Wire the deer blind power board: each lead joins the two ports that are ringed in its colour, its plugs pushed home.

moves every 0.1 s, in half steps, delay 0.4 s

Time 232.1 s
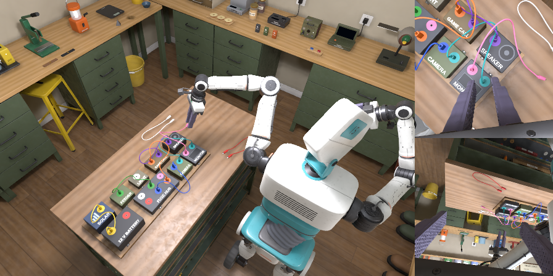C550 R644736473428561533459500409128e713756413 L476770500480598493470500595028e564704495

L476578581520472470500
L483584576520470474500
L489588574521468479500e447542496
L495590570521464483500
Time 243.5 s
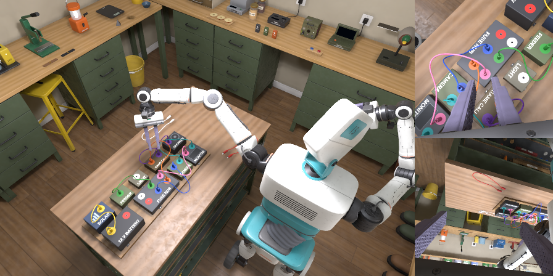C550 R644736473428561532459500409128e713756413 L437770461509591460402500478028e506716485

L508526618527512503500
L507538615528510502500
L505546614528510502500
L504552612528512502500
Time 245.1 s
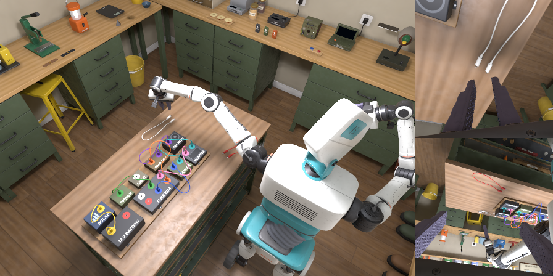C550 R644736473428561533459500409128e713756413 L442794551505593536401500513028e504727491

L497508503
hold
L498502499
hold
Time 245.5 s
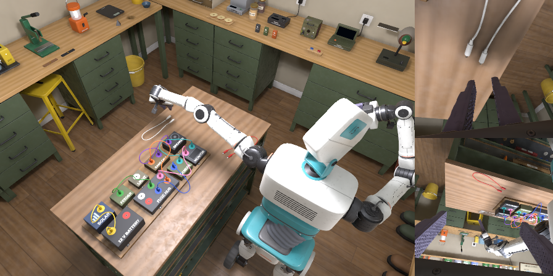C550 R644736473428561532459500409128e713756413 L441807564510587548402501519028e496743488

L498506499503500499500
L496526500517502497500
L495550502531502494500
L496560500534500493500
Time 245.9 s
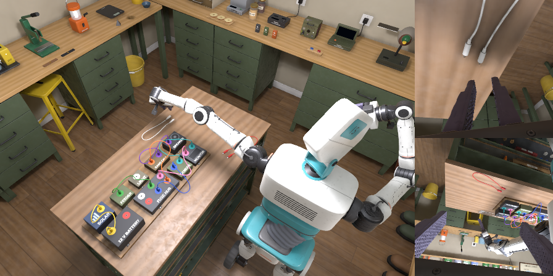C550 R644736473428561532459500409128e713756413 L441808564509587549402500519028e496744488

L497558501528500495500
L498548499517500497500
L500538500
L500528500
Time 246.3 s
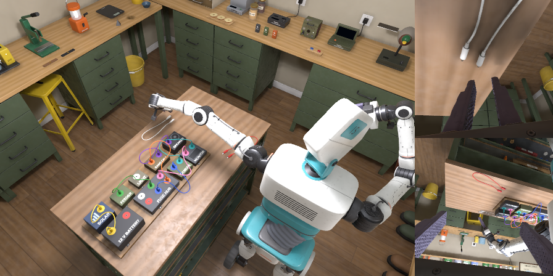C550 R644736473428561532459500409128e713756413 L440814564512580559402500520028e495743487

L498520499499500502472
hold
hold
L500504500
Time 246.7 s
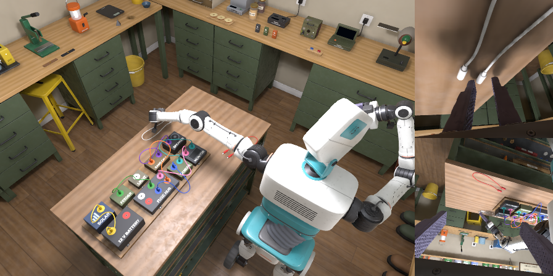C550 R643736473428561532459500409128e713756413 L440825564514570570402500520028e492750484

hold
hold
hold
hold
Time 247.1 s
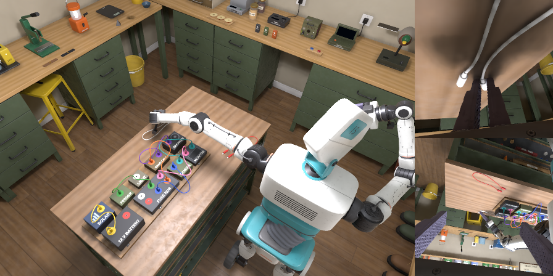C550 R644736473428561532459500409128e713756413 L440827564514570570402500520011e491751483

L501478494498502499500
L505452485494504499500
L524440471480514504500
L544446456465524510500
L547448449457530513500
L542446446455532517500
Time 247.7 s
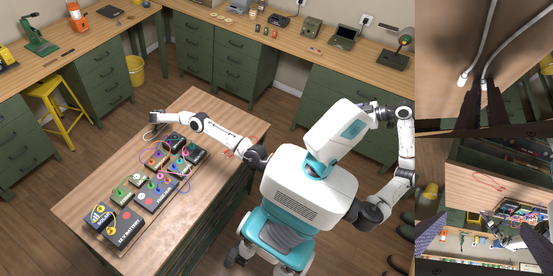C550 R643736473428562532459500409128e713756413 L440826564514571569402500520011e491750484

L531444446456532520500
L525442445458532520500
L516440446459532523500
L506438448460534526500
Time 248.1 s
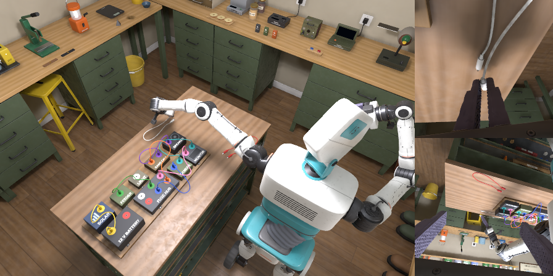C550 R644736473428562532459500409128e713756413 L447813555518585550406499535011e500735490

L495434452463534527500
L484432458467534529500
L471430463471536531500
L461428469473536530500
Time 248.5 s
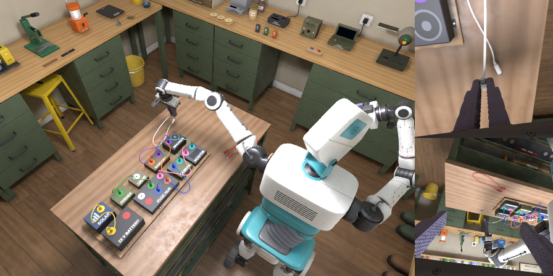C550 R644736473428562532459500409128e713756413 L452800543510598517418499557011e511727496

L446428480478534529500
L433428492483532528500
L429436496487530523500
L433444498492526518500
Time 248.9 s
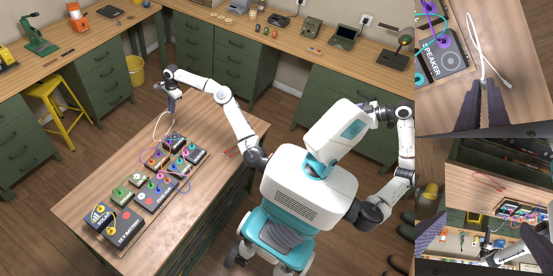C550 R644736473428562532459500409128e713756413 L449785534489599491436500577011e520723500

L443454496497520512500
L459468494499514508500
L477484496498508504500
L493494501499502502500
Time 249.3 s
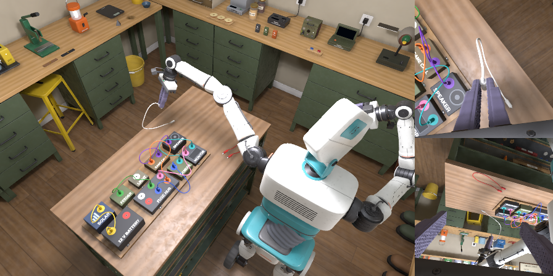C550 R644736473428561532459500409128e713756413 L436769531466593483457501590011e517723498

hold
hold
hold
hold
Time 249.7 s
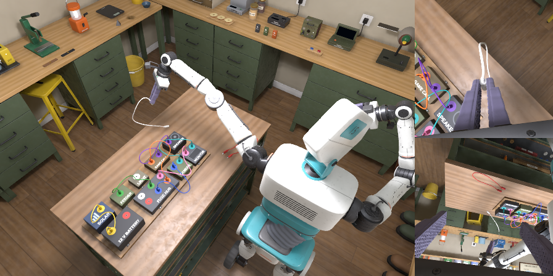C550 R644736473428561532459500409128e713756413 L426762530459590486468500595011e508724492

hold
B499500500
B494500500
B484500500
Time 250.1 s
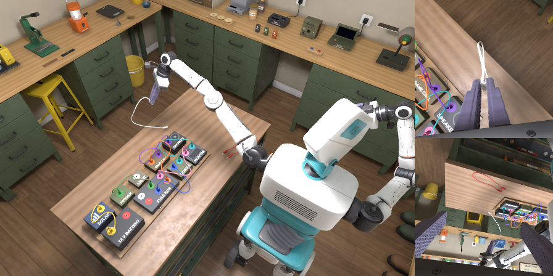C550 R644736473428561532459500409128e713756413 L426762530458590485468500595011e508724492

B471500500
B460500500
B452500500
B445500500
